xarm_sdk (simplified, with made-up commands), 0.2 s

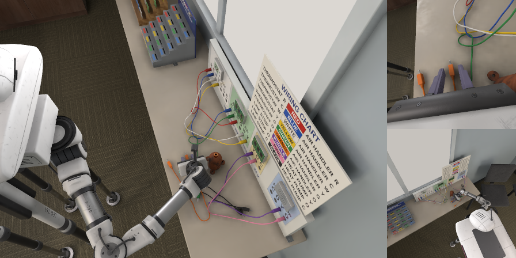R 645 37 799, -13 69 -71, 98 18 0, 32. Base. Camera 609 -462 1850, 6 52 -85, 99 -12 0
arm.set_servo_cartesian([644.9, 37.4, 798.9, -179.7, -44.8, 100.3])
arm.set_gripper_position(246)
base.move(0.0, 0.0, 0.0)

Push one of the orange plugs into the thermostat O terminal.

arm.set_servo_cartesian([644.9, 37.5, 799.0, -179.7, -44.8, 100.3])
arm.set_gripper_position(0)
base.move(0.2, 0.1, 0.0)
